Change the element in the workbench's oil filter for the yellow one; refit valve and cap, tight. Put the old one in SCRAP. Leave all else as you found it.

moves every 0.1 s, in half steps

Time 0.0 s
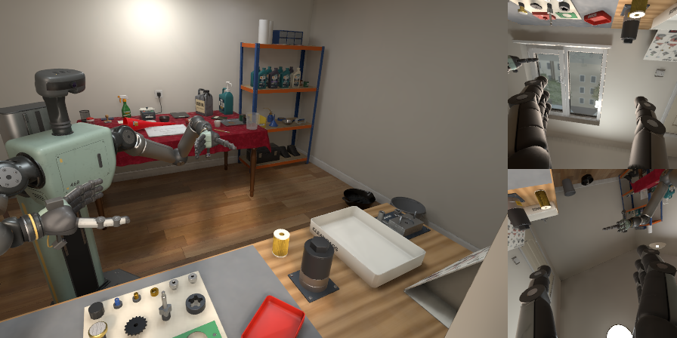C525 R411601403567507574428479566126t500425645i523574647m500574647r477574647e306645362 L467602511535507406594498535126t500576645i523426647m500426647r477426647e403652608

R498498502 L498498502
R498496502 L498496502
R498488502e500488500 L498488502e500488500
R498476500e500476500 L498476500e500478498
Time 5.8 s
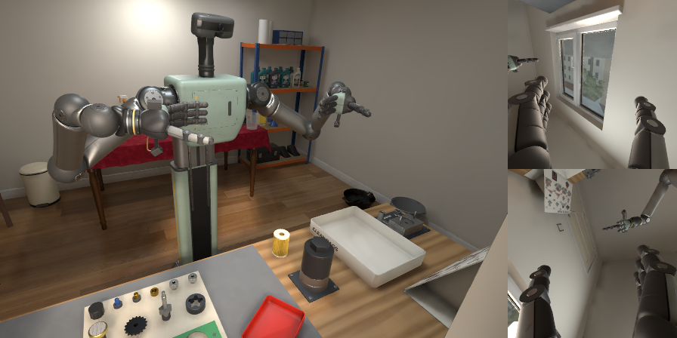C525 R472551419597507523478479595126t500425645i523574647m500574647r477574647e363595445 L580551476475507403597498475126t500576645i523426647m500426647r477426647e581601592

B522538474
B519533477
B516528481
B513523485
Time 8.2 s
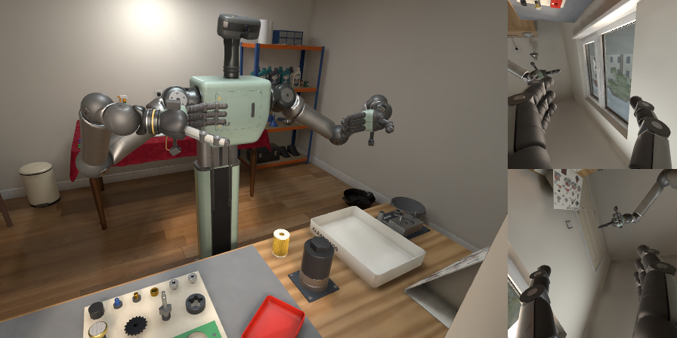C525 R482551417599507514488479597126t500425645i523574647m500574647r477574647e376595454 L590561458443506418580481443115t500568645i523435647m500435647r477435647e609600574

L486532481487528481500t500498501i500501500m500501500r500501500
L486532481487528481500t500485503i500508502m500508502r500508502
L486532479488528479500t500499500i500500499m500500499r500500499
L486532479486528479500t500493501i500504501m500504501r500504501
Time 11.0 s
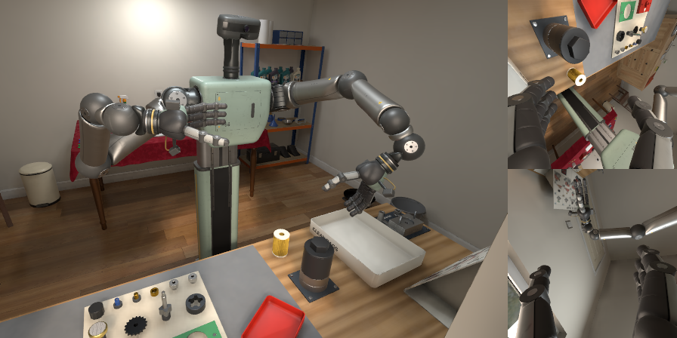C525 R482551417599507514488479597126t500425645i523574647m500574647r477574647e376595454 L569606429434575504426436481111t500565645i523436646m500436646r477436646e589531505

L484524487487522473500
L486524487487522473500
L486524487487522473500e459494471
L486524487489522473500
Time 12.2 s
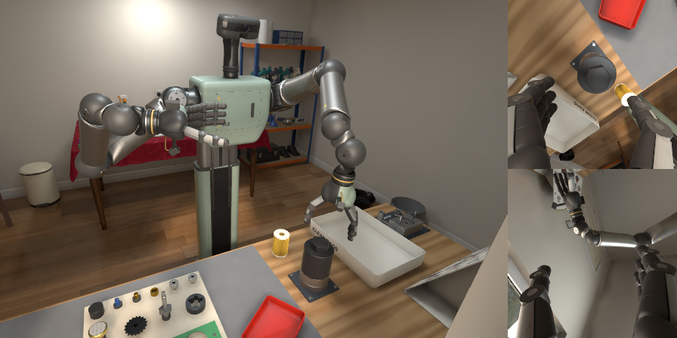C525 R482551417599507514488479597126t500425645i523574647m500574647r477574647e376595454 L560624418494600502406493535112t500565645i523436646m500436646r477436646e564523493

L495510497495508487500
L498504500497504493500
L500500502
hold
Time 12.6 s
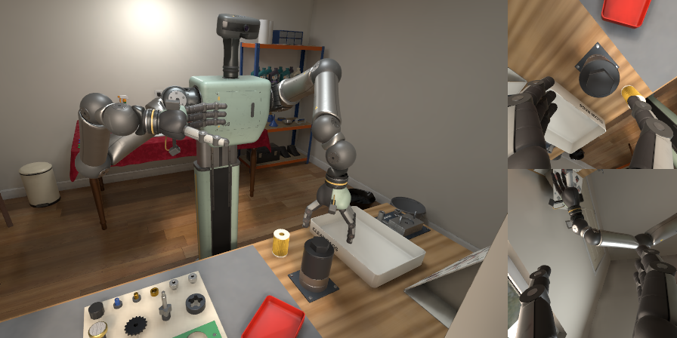C525 R482551417599507514488479597126t500425645i523574647m500574647r477574647e376595454 L559625417500600500408500538112t500565645i523436646m500436646r477436646e561523492

hold
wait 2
L501498506
L500498508
hold
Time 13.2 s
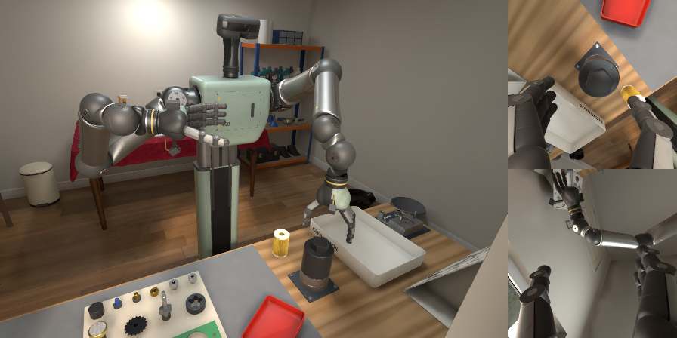C525 R482551417599507514488479597126t500425645i523574647m500574647r477574647e376595454 L559626418500600500408500538112t500565645i523436646m500436646r477436646e562522492

hold
hold
L497508504500506500500t500496500i500504500m500504500r500504500
L491524502500512500500t500495500i500505500m500505500r500505500
L485542503500518500500i500505500m500505500r500505500
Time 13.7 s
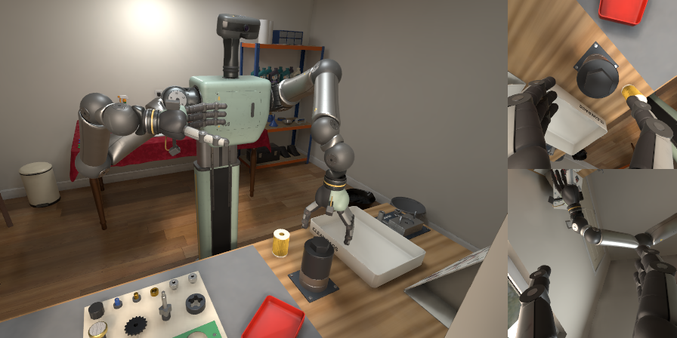C525 R482551417599507514488479597126t500425645i523574647m500574647r477574647e376595454 L558628418500600500409500542106t500563645i523439646m500439646r477439646e561524492

L483554503500524500500t500491501i500504501m500504501r500504501
L487560502500524500500t500502500i500502500m500502500r500502500
L495560503498520500500t500500499
L499548504498514500500t500491501i500507501m500507501r500507501
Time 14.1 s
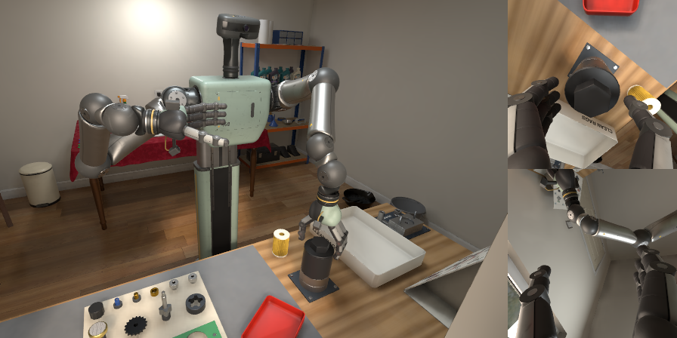C525 R482551417599507514488479597126t500425645i523574647m500574647r477574647e376595454 L555641417500600500418500557100t500560646i523442647m500442647r477442647e560530488

L501532504500508500500t500501499i500499500m500499500r500499500
L501514504500504500500t500501500i500499500m500499500r500499500
Lt500504499
hold
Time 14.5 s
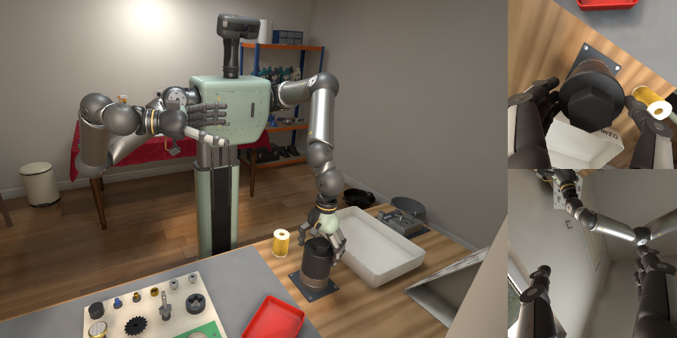C525 R482551417599507514488479597126t500425645i523574647m500574647r477574647e376595454 L555645418500600500420500560099t500559645i523443647m500443647r477443647e560533488

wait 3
L502498502
hold
hold
Lt500496500i500501500m500501500r500501500
Lt500493500i500504500m500504500r500504500
hold
Lt500496500i500505500m500505500r500505500
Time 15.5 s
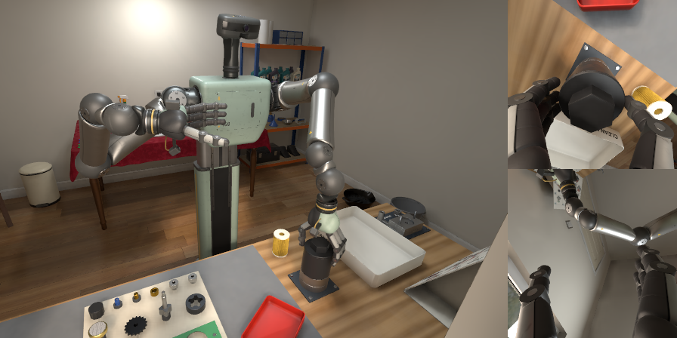C525 R482551417599507514488479597126t500425645i523574647m500574647r477574647e376595454 L555645418500600500420500560092t500555645i523445647m500445647r477445647e560533488

Li500505500m500505500r500505500
Li500505500m500505500r500505500
L502498502t500499500i500505500m500500499r500505500
Lt500497500i500505500m500499500r500505500
Lt500502500i500505500m500499500r500505500
Li500505500r500505500
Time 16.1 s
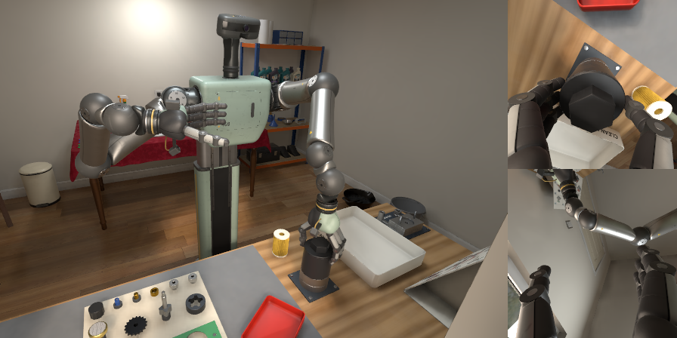C525 R482551417599507514488479597126t500425645i523574647m500574647r477574647e376595454 L555645417500600500420500560089t500554645i523452647m500447646r477453647e560533487

Li500499500r500505500
Li500499500r500505500
Lt500497500i500501500m500501500r500501500
Lt500481500i500509500m500509501r500508500
Lt500465496i500518499m500518500r500516498
Lt500455491i500524498m500523499r500523497
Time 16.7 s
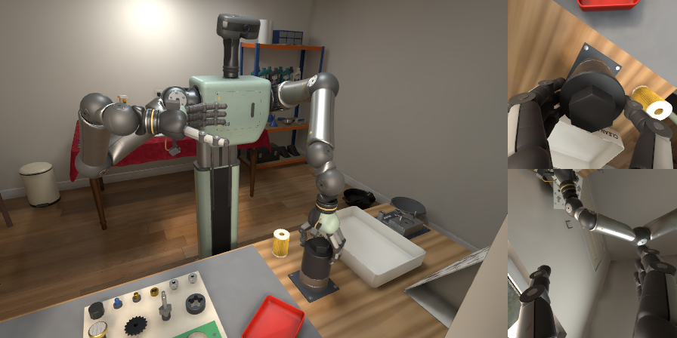C525 R482551417599507514488479597126t500425645i523574647m500574647r477574647e376595454 L555645417500600500420500560085t500552645i523453647m500449647r477456647e560533487

L502498502500498500500t500457491
L502498502500488500500t500456490i500525497m500524498r500525496
L502498502498472500500
L502498502498450500500t500457490
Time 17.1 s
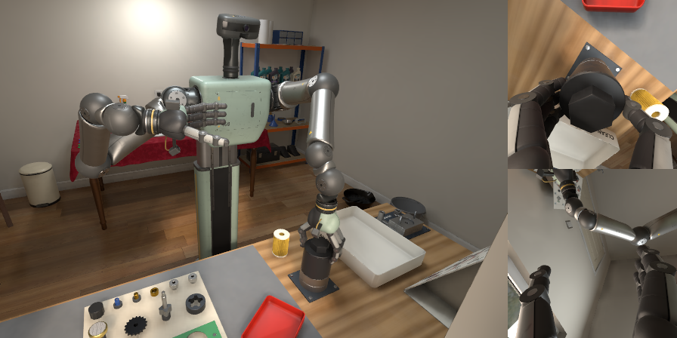C525 R482551417599507514488479597126t500425645i523574647m500574647r477574647e376595454 L555645418500600500415500552083t500550645i523454647m500450647r477456647e560534488

L500498502500430500500e517536497
L500498502498408502500e527550497
L502498502498396502500
L502498502498390500500
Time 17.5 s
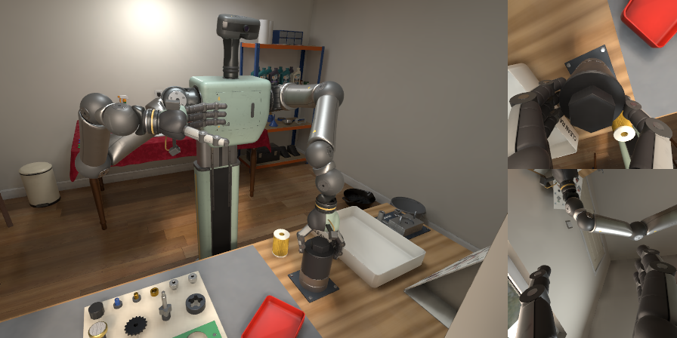C525 R482551417599507514488479597126t500425645i523574647m500574647r477574647e376595454 L555645418500600500400500492083t500551645i523454647m500450647r477457646e565541488

L502498502500388500500
L502498502498390502500
L504498503498390502500
L504498503498390502500
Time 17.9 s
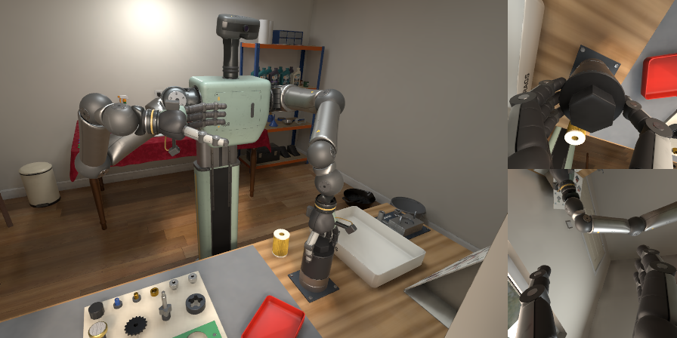C525 R482551417599507514488479597126t500425645i523574647m500574647r477574647e376595454 L555645417500600500439500421083t500551645i523454647m500450647r477457646e567547487

L503498505498388500500
L503498505498390500500e502514498
L503498505496392501500
L503498507496390501500e504504501
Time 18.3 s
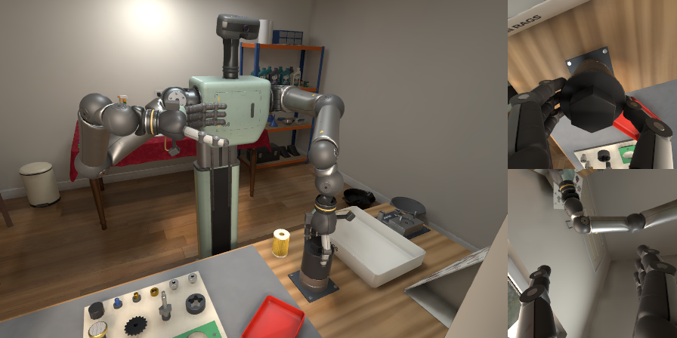C525 R482551417599507514488479597126t500425645i523574647m500574647r477574647e376595454 L555645417500600501517501401083t500551645i523454647m500450646r477457646e568551487

L503498507496390499500e502496500
L503498507496390499500e500500500
L502498509496390499500e502500502
L502498509496392497500e500498500
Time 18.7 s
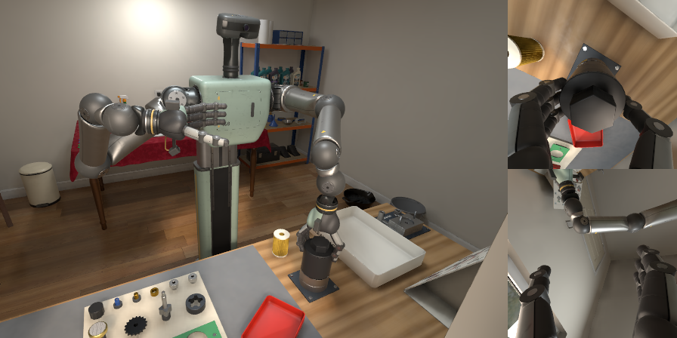C525 R482551417599507514488479597126t500425645i523574647m500574647r477574647e376595454 L555645417499600501584501446083t500551645i523454647m500450646r477457646e568550487

L502498509496390497500e500502500
L502498509498390498500e498500498
L500498510498390498500e496502497
L500498510498390498500e495500497
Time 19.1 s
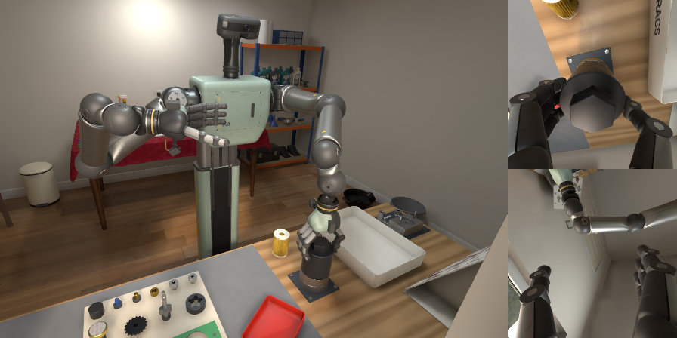C525 R482551417599507514488479597126t500425645i523574647m500574647r477574647e376594454 L555645417499600500597501526083t500551645i523454647m500450646r477457646e569550488

Re503500496 L498498510498392498500e493500496
L498498510500390498500e489502496
L498498510500390498500e491500496
L496498507500392500500e491502496
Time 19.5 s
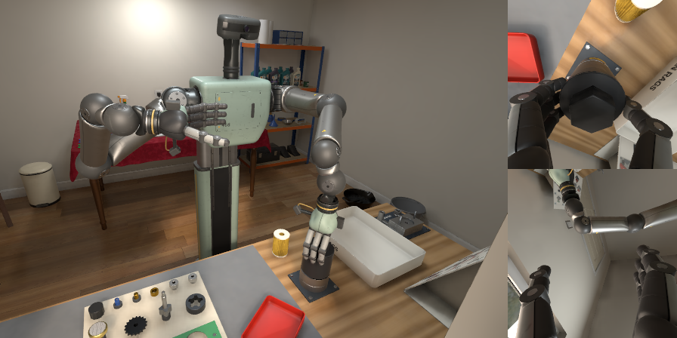C525 R482551417599507514488479597126t500425645i523574647m500574647r477574647e376595454 L556645417500600500546501589083t500551645i523454646m500450646r477457646e569549488

L496498507500392500500e489510494
L496496507500392500500e491508494
L497496505500392500500e493508495
L495494505498390500500
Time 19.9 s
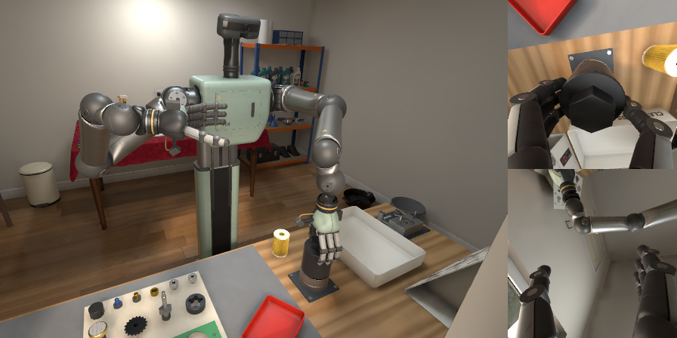C525 R482551417599507514488479597126t500425645i523574647m500574647r477574647e376595454 L556645417500600500466500594083t500551645i523454647m500450646r477457646e569551488

L495492505498394500500
L497492504498414502500
L497492504498440502500
L497492504498468500500
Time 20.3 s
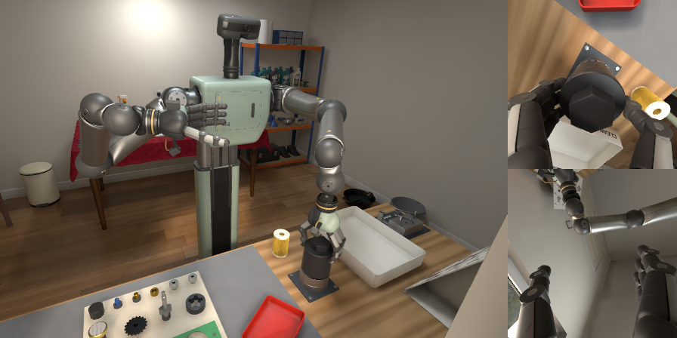C525 R482551417599507514488479597126t500425645i523574647m500574647r477574647e376595454 L556644418500600500416500555083t500551645i523454647m500450646r477457646e570555488

L498492502
Le487490495
hold
hold
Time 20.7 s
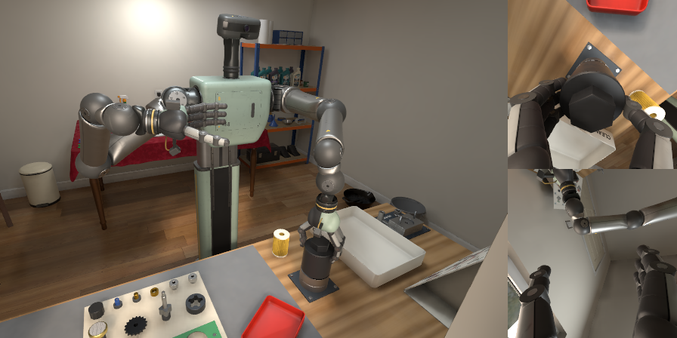C525 R482551417599507514488479597126t500425645i523574647m500574647r477574647e376595454 L556644418500600500414500551083t500551645i523454647m500450646r477457646e569554488

Lt500466495i500518498m500517499r500518498
L498494502t500488500i500506500m500506500r500506500
L498496502500502500500t500501500i500499500m500499500r500499500
L498498502
Li500499500m500499500
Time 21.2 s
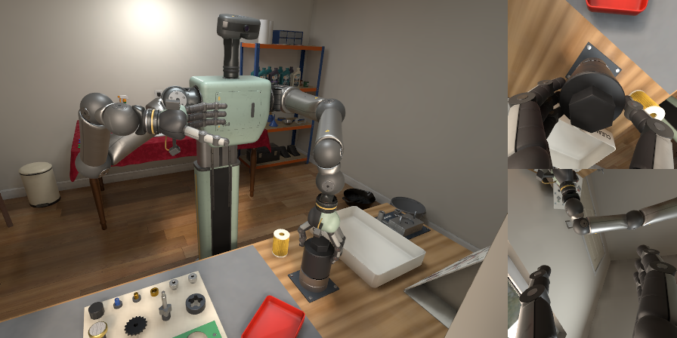C525 R482551417599507514488479597126t500425645i523574647m500574647r477574647e376595454 L555644418500600501414500551088t500553644i523452647m500448646r477455647e569554487

L498500502498506500500t500501500r500499500
L499500504500524500500t500502500i500498500m500498500r500498500
L499498504500546500500t500506500i500493500m500494500r500492500
L499498504500574500500t500508500i500491500m500490500r500486500
